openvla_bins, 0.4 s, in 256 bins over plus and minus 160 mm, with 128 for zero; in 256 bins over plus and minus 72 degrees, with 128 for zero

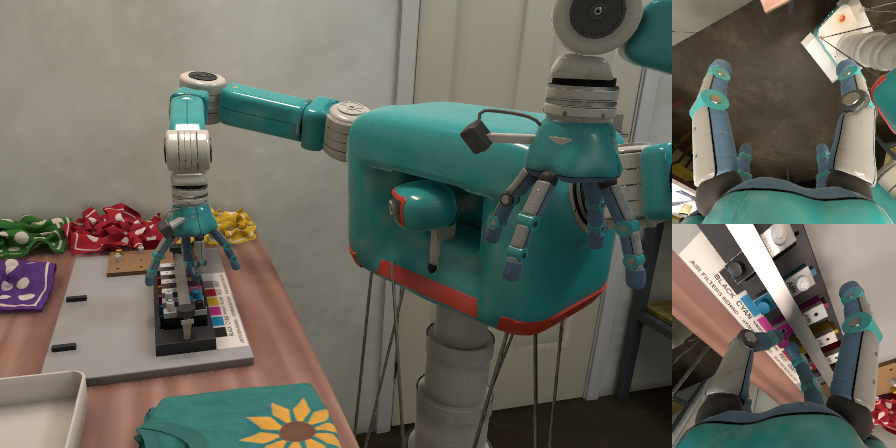R -246 84 1020, -3 95 30, -52 -27 81, 6, tips 0 -10 122, 75 0 122, 0 10 123, -76 0 122. L 210 27 558, -3 96 29, -64 -24 73, 126, tips 0 73 123, 73 0 123, 0 -73 123, -73 0 123. Base. Camera 488, 3 -95 -30

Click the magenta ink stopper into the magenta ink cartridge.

127 135 130 128 128 128 0 128 128 128 128 128 128 128 128 128 128 128 128 128 128 128 128 128 128 255 128 128 128 128 128 128 128 128 128 128 128 128 128 128 128
